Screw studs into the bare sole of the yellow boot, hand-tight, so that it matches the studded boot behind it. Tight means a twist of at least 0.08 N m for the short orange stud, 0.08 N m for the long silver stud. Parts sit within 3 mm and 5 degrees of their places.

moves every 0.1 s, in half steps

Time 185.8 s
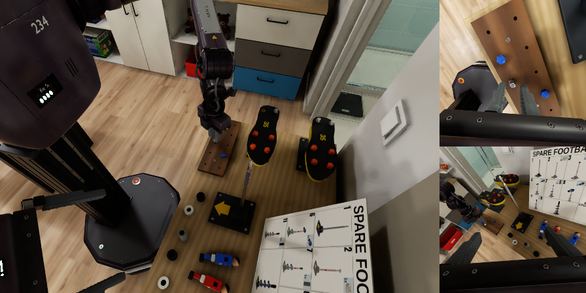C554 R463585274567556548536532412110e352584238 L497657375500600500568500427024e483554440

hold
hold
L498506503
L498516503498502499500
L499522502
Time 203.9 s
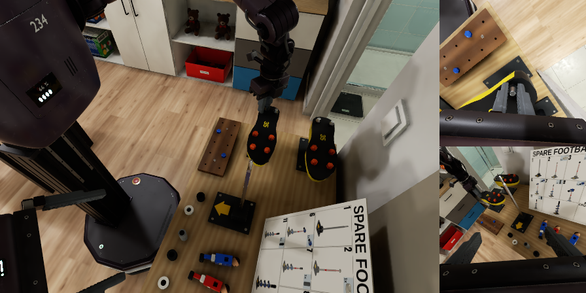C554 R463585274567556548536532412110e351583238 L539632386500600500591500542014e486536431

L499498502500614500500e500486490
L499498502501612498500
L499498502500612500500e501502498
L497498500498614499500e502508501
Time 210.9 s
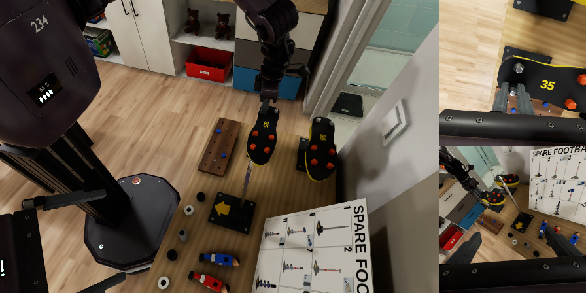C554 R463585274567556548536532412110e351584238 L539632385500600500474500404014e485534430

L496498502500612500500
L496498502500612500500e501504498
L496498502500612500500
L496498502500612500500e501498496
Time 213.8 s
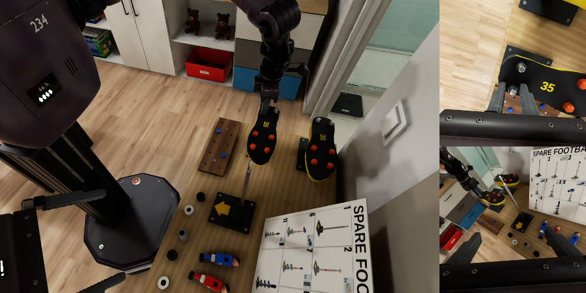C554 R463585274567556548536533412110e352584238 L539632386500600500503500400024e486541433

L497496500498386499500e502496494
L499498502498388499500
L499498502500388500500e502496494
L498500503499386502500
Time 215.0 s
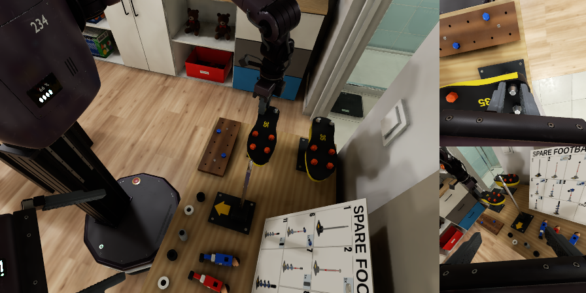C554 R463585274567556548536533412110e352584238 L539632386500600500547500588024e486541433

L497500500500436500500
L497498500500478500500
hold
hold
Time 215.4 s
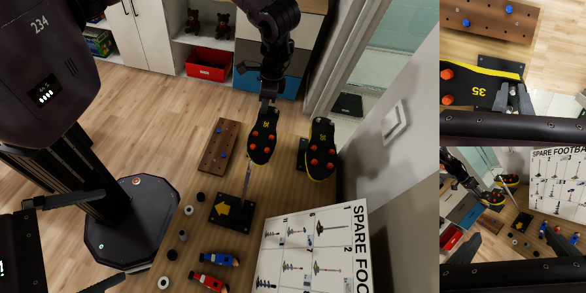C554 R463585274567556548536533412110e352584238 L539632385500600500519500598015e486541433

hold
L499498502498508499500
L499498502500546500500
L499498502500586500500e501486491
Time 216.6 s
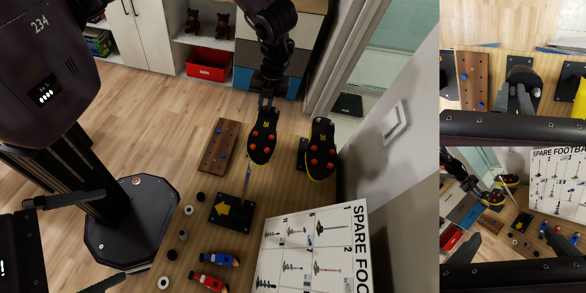C554 R463585274567556548536533412110e352584238 L539632386500600500592500461014e485534430

L497498500500606500500
L497498500500606500500e501498496
L497498500500606500500
L497498500500606500500e502504497
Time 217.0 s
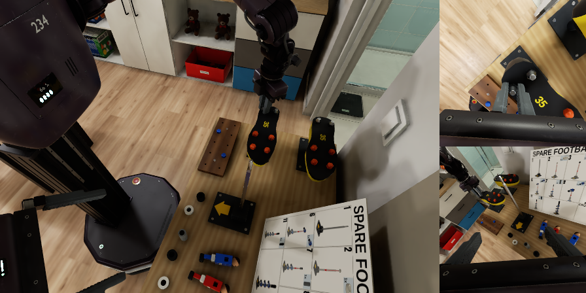C554 R463585274567556548536533412110e352584238 L539632385500600500534500406014e485534430

L497498500500606500500
L496498502500604500500e502508501
L496498502500606500500
L496498502500606500500e502504497
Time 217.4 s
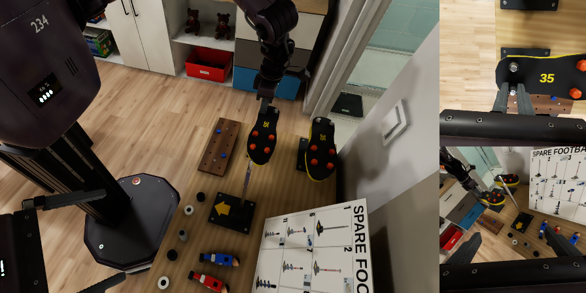C554 R463585274567556548536532412110e352584238 L539632385500600500455500411014e485535430

L496498502500606500500
L496498502500604500500e502502497
L496498502500590500500
L496498502500572500500
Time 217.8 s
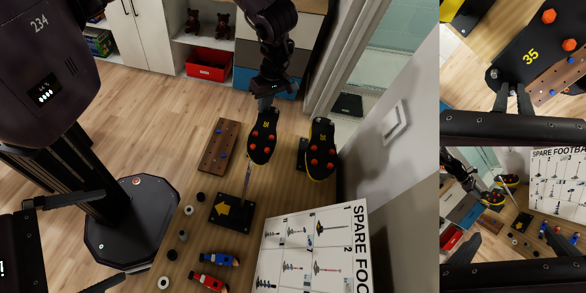C554 R463585274567556548536532412110e351583238 L539632385500600500406500467014e485534431

L499498502500556500500e502506497
L499498502500544500500
L497498500500526500500
L497498500
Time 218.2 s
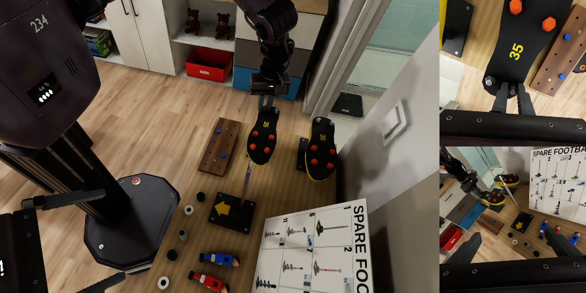C554 R463585274567556548536532412110e352584238 L539632386500600500400500498016e485535431

hold
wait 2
L497498500500502500510
L497498500500502500509
hold
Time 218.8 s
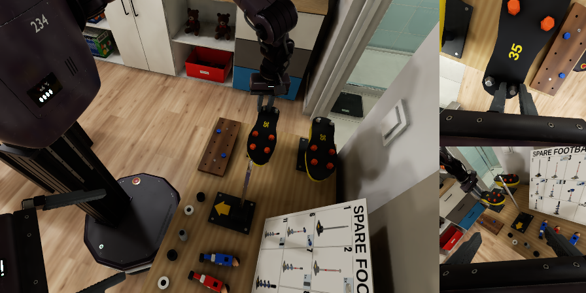C554 R463585274567556548536532412110e352583238 L539632385500600500400500500025e485535430

hold
L499498502
L499488502
L498474503498498499540
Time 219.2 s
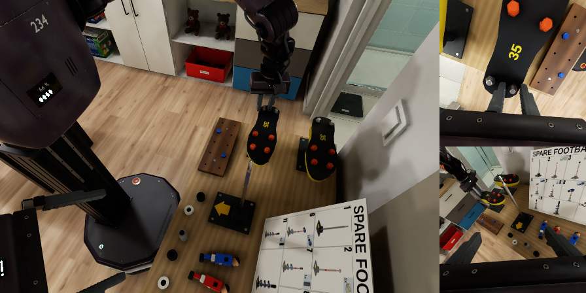C554 R463585274567556548536533412110e352583238 L539630385500600500400500500024e485534430

L495454504498494496540
L488436504499490492540
L468428507498484486540
L445430508495480482540
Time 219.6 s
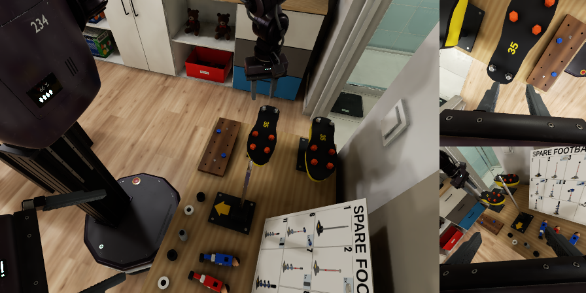C554 R463585274567556548536533412110e351584238 L534617386509600498401509490053e480529438

L425450513494478481535
L411472516494478481500
L404488516493478483500
L404492516491478484500
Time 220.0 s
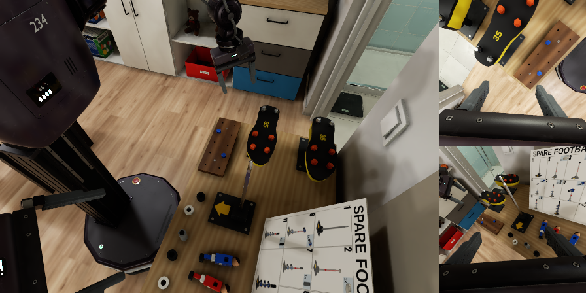C554 R462585274567556548536533412110e352583238 L514611389524597496407522472080e468531456

L413494513491480484500
L427496510491480484500
L445498508492484487500
L465500505494488491500
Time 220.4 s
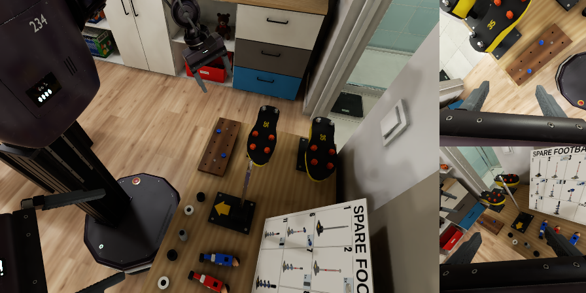C554 R462585274567556548536532412110e352583238 L500610392536593494414530458080e458537465

L484500501498494496500
hold
L499498502500500500500
hold
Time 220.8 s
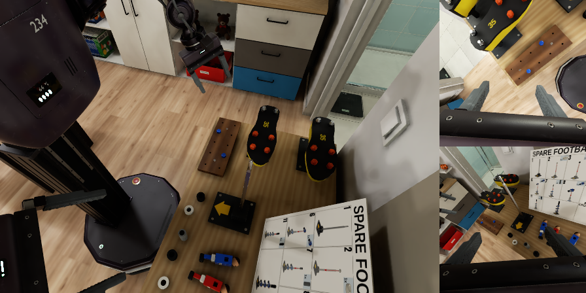C554 R463585274567556548536533412110e352583238 L499610392537593494416531456080e457538466

hold
hold
hold
hold
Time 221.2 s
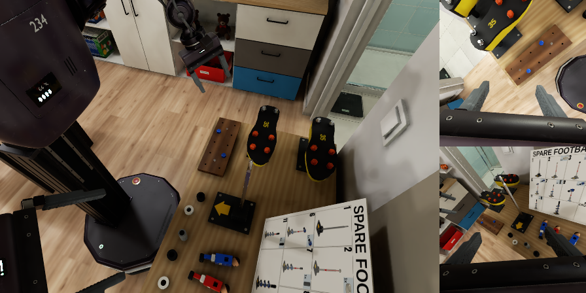C554 R463585274567556548536532412110e352583238 L499610392537593494416531456080e457538466

hold
hold
hold
hold
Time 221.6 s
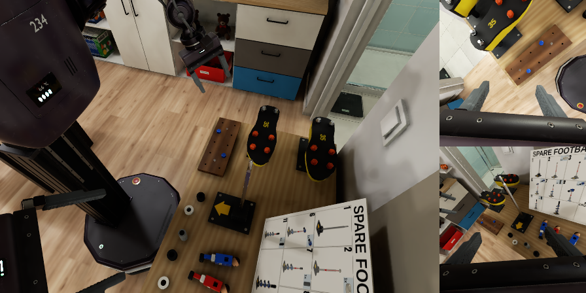C554 R463585274567556548536532412110e352583238 L499610392537593494416531456080e457538466

done
